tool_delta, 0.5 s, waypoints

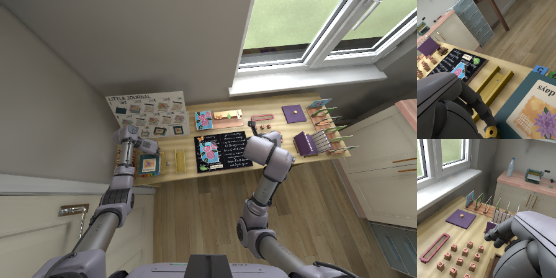R 234 571 237, -7 90 42, 98 0 17, 96, tips 15 -12 123, 26 105 124, 5 106 125, -16 106 122, -40 102 103. L -330 835 231, 0 100 1, -98 0 21, 3, tips 14 -34 124, 22 -60 125, 5 -44 63, -12 -43 56, -28 -40 51. Base. Camera 1722, 0 93 37, 100 0 0

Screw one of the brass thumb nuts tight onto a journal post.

R500500500500500500500 L502497500501501575497t502487496i499512495m500500500r500501501l500500500 B500500500
